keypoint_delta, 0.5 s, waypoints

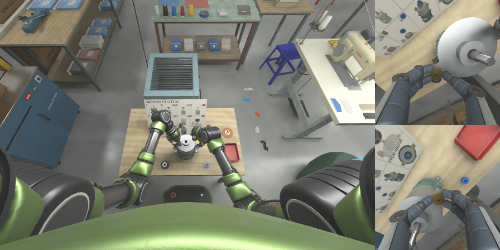R 62 883 335, 0 100 0, 69 0 -73, 16, tips 0 -17 146, 12 16 147, -12 16 147. L -79 882 331, 0 100 0, 76 0 -64, 16, tips 0 17 146, 12 -16 147, -12 -17 147. Base. Head 0 63. Camera 1824, 0 89 45, 100 0 0

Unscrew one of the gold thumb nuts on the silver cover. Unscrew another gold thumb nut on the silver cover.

R499500499507501466496501531t500522489i500485493m500483493 L501501501488499531507499468t500479489i500517493m500517492 B500500500
